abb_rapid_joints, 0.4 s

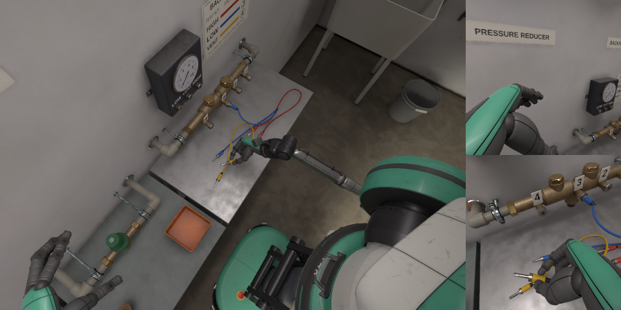R joints -17 19 3 119 24 -58 61, 421 -225 112, 25 62 -74, 77 -59 -23, 0, tips 15 37 124, 17 58 125, 7 45 62, -10 43 56, -22 42 51. L joints 15 54 13 121 89 -59 26, 458 224 488, 21 -73 -65, -91 9 -40, 96, tips 15 12 123, 21 -106 124, 4 -106 125, -13 -107 122, -28 -104 102. Torso joints 407. Base. Camera 273 119 990, 17 -37 -91, -83 -55 7
T_ROB_R: MoveAbsJ [-17.5,18.8,3.4,118.7,23.7,-57.5,60.7], vmax, fine, tool0;
T_ROB_R: g_MoveTo 0.2;
T_ROB_R: Set_thumb [14.7,36.5,123.7];
T_ROB_R: Set_index [16.6,58.3,125.2];
T_ROB_R: Set_middle [6.5,45.2,62.4];
T_ROB_R: Set_ring [-9.9,43.0,55.8];
T_ROB_R: Set_little [-21.7,41.9,50.5];
T_ROB_L: MoveAbsJ [14.5,53.7,13.4,121.0,89.2,-59.4,26.0], vmax, fine, tool0;
T_ROB_L: g_MoveTo 96.0;
T_ROB_L: Set_thumb [15.0,12.0,123.1];
T_ROB_L: Set_index [21.1,-105.6,124.2];
T_ROB_L: Set_middle [4.0,-106.2,125.3];
T_ROB_L: Set_ring [-12.6,-106.9,121.5];
T_ROB_L: Set_little [-28.1,-104.4,102.2];
Set_torso [407.3];
Set_base [0.0,0.0,0.0];

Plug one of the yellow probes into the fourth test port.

T_ROB_R: MoveAbsJ [-15.0,11.5,4.0,120.8,7.7,-66.0,75.9], vmax, fine, tool0;
T_ROB_R: g_MoveTo 0.0;
T_ROB_R: Set_thumb [17.7,46.5,120.7];
T_ROB_R: Set_index [17.6,47.3,121.2];
T_ROB_R: Set_middle [6.5,44.5,63.2];
T_ROB_R: Set_ring [-10.1,43.3,55.7];
T_ROB_R: Set_little [-21.0,41.1,51.1];
T_ROB_L: MoveAbsJ [14.6,53.7,13.4,121.0,89.2,-59.4,26.0], vmax, fine, tool0;
